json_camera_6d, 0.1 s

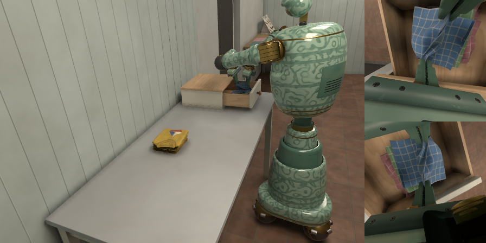R 465 -273 1930, 7 74 67, 57 -58 58, 3. L 397 -291 2003, 27 79 55, -59 59 -55, 2. Base. Camera 1558, -9 -90 -43
{"right": {"position": [0.465, -0.273, 1.930], "rotation": [-0.817, -0.344, 0.464, 0.573, -0.580, 0.579], "gripper": 0.003}, "left": {"position": [0.397, -0.291, 2.003], "rotation": [0.756, 0.174, -0.630, -0.593, 0.588, -0.549], "gripper": 0.002}, "base": [0.000, 0.000, 0.000]}

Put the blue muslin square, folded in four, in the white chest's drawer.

{"right": {"position": [0.461, -0.259, 1.923], "rotation": [-0.812, -0.347, 0.470, 0.580, -0.579, 0.574], "gripper": 0.000}, "left": {"position": [0.393, -0.277, 1.999], "rotation": [0.757, 0.175, -0.630, -0.593, 0.589, -0.549], "gripper": 0.000}, "base": [0.000, 0.000, 0.000]}
